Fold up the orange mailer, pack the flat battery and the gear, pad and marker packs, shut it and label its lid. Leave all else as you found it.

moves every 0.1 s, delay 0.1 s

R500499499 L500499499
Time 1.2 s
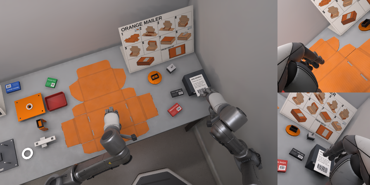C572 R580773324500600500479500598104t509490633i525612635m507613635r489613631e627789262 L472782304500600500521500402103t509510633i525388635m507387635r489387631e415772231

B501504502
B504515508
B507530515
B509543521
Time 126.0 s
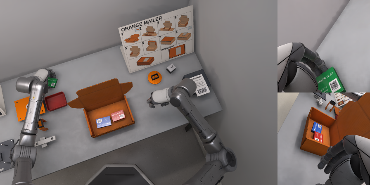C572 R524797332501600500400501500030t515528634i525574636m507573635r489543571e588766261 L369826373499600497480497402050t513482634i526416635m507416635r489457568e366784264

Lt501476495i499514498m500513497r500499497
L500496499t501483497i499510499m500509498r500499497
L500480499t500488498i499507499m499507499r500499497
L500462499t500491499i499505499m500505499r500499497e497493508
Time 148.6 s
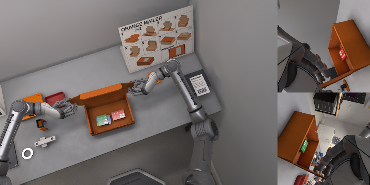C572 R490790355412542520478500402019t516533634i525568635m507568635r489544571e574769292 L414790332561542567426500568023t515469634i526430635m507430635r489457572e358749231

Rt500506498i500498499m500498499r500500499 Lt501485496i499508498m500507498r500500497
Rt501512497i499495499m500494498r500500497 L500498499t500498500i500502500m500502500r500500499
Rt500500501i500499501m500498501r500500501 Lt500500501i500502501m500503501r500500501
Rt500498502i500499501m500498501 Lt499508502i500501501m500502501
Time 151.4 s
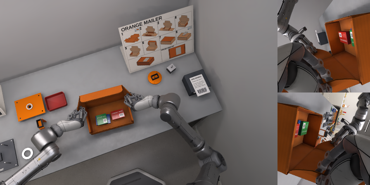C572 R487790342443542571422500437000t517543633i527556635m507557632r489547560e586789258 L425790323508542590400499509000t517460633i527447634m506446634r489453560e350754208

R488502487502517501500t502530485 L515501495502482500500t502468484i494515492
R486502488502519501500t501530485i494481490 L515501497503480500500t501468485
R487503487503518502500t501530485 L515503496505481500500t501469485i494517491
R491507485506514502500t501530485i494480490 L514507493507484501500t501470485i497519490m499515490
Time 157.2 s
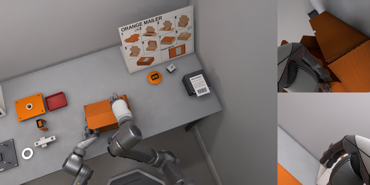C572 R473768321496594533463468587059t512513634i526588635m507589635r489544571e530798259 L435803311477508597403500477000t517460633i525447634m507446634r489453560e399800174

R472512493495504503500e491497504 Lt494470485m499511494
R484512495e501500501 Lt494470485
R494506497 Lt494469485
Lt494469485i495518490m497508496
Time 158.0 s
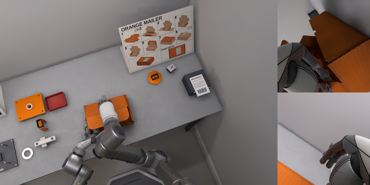C572 R460773318493597525471474592059t512513634i526588635m507589635r489544571e523796259 L435803311477508597403500477000t517460633i525447634m507446634r489453560e399800174

R503500500 Lt493470485
Lt493470486m499511494
Lt493470486m501513493
Lt493469486m501514492
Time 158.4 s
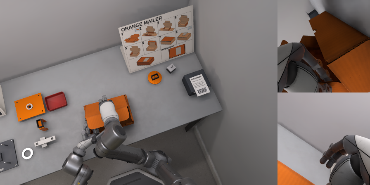C572 R461773318493597525471474592059t512513634i526588635m507589635r489544571e523796259 L435803311477508597403500477000t517460633i524447634m503447634r489453560e399800174

Lt492469485m502515491
Lt492469485m501513492
R500505499 Lt492469485m499510494
R500511498 Lt492469485
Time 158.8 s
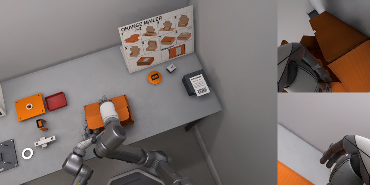C572 R461773318493597525471474592059t512513634i526588635m507589635r489544571e523796259 L435803311477508597403500477000t517460633i524447634m506447634r489453560e399800174

R501512497 Lt492469485
R501509498 Lt497476490i496515492m499508496
R501505499 Lt497490497i499506498m499503499
Lt500501500i499500500m499500500
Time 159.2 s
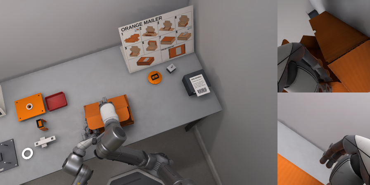C572 R460778317493597524471475592059t512513634i526588635m507589635r489544571e525798256 L435803311477508597403500477000t517460633i526447634m508447634r489453560e399800174

Li498499500m500499500
Li499499499m500499499
Lt500499500i500498500m500499500
Lt500501499i500497500m500497500
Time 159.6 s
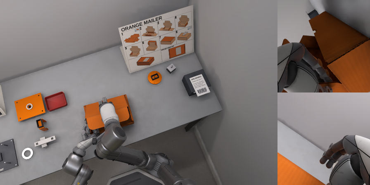C572 R460778317493597524471475592059t512513634i526588635m507589635r489544571e526798256 L435804311477509597403500477001t516463633i524446634m508445634r489453560e399800174

Lt499505500i500491501m500492501r500501503
Lt499508500i501488501m500488501r500501505
Lt499507501m499490501r500501506
Lt499503501m499494500r500501506
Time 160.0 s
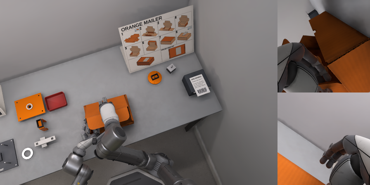C572 R460778317493597524471475592059t512513634i526588635m507589635r489544571e526798256 L435804311477509597403500477017t515469633i525436635m508436635r489454564e399800174

Lt500499501i500498500r500502505
L502499497t500499500i500497500m500497500r500502504
L506499479t500501500i500496500m500496500
L509499460499500500500t500500501m500497500
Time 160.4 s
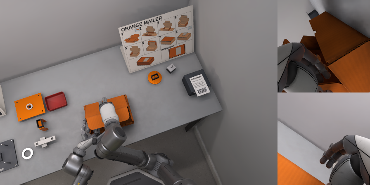C572 R460778317493597524471475592059t512513634i526588635m507589635r489544571e526798256 L435803310477509597403500477023t515470634i525431635m507431635r489456570e399800173

L499494457494500498500t499503500i500495500m500495500r500500501
L483489468489499496500t500501500i500498500m500498500
L470487487484498495500t499504499i500495500m500495500
L465487502482498495500t500501500i500499500m500499500e452479517
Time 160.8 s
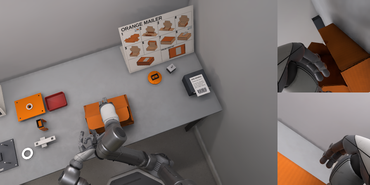C572 R460778317493597525471474592059t512513634i526588635m507589635r489544571e526798256 L432801295477521595403501476029t515472634i525427635m507426635r489456571e395796160

L469486512482498494500t499504500i500496500m500496500
L476487516482498494500t500502500i500498500m500499500
L483488520481498494500t499505500i500495500m500495500
L488489523481498494500t500501500i500499500m500499500
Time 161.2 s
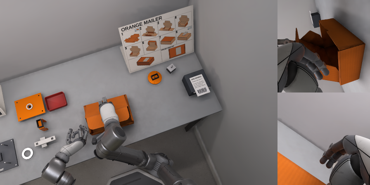C572 R460778317493597524471475592059t512513634i526588635m507589635r489544571e526798256 L419797301478550584404503472037t514476634i525422635m507422635r489456571e372785175

L491490525481498494500t499504500i500496500m500496500
L491490526481497494500t500502500i500499500m500499500e479477551
L491491526482497494500t499505500i500495500m500495500e482475550
L492491526482498494500t500501500i500499500m500499500e484473549
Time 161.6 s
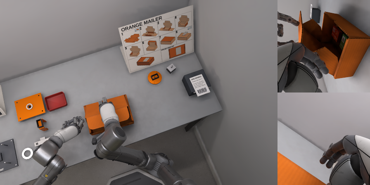C572 R460778317493597524471475592059t512513634i526588635m507589635r489544571e526798256 L415795310480570569405504468043t514479634i525419635m507419635r489456571e365778190

L492491526481498494500t499504500i500496500m500496500e488472548
L493492527481498494500t500501500i500499500m500499500
L499495528482498494500t499504500i500496500m500496500
L505498528482498494500t500501500i500499500m500499500
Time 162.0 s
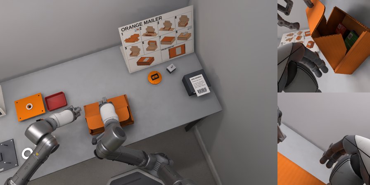C572 R460778317493597525471475592059t512513634i526588635m507589635r489544571e526798256 L412793322486588544407503464050t513482634i525416635m507416635r489456571e360765215

L513503530482498494500t499504500i500496500m500496500
Rt500499499 L519507531482498494500t500501500i500499500m500499500
L524510532482497494500t499504500i500496500m500496500
L526511532482497494500t500501500i500499500m500499500
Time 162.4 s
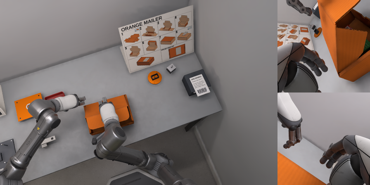C572 R460778317493597524471475592059t512513634i526588635m507589635r489544571e526798256 L417796333493597522408502461056t513485634i525413635m507413635r489456571e365760231

Rt500499500 L531516529485498495500t499504500i500496500m500496500
L537524525488499496500t499506500i500494500m500494500
L540530517493499498500t498510500i500491500m500491500
Rt500500501 L540533508t498511499i500489500m500489500
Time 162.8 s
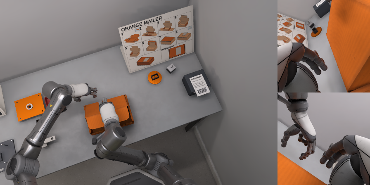C572 R460778317493597524471475592060t512513633i526588635m507589635r489544571e526798256 L431805344500600500409500458066t512490634i525407635m507407635r489456571e380756251

Rt500500501 L531525496t498510499i500491500m500491500
L520513487t499506500i500494500m500494500
L508504487
hold
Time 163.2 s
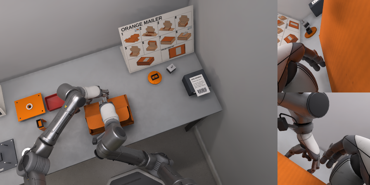C572 R460778317493597524471475592059t512513634i526588635m507589635r489544571e526798256 L442814342500600499409499458088t510502634i526397635m507397635r489456571e389761253

hold
L501500499
hold
hold
R502506495t500501500
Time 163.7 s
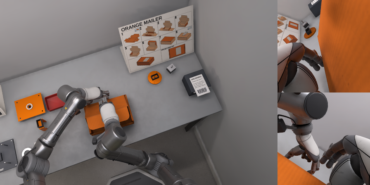C572 R460778317493597524471475592060t512513634i526588635m507589635r489544571e526798256 L442814342500600500409500458089t510502634i525396635m507397635r489456571e389762252

R503512490t500506499i500497500m500497500r500500499
R504516488t501515498i499492500m500492499r500500497 L501499499t500499499
R504517490t501518498i499490500m500490499e519505495
R502519492t499497501i500500501m500500501r500500501e525502505
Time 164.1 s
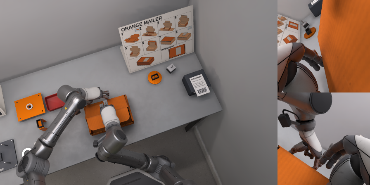C572 R461782314493597524471475592050t514520633i525585635m507585635r489544570e529800252 L442814342500600500409500458089t510502634i525396635m507397635r489456571e389762252

R502519494i501503500m500503501e527500509 Li501500500
R502520496t498488501i501504500e526499510
R502520497t499494501i500499500m500499500e525498511 Lt500501500
R501519499500500501500t500498500m500498500e523497511
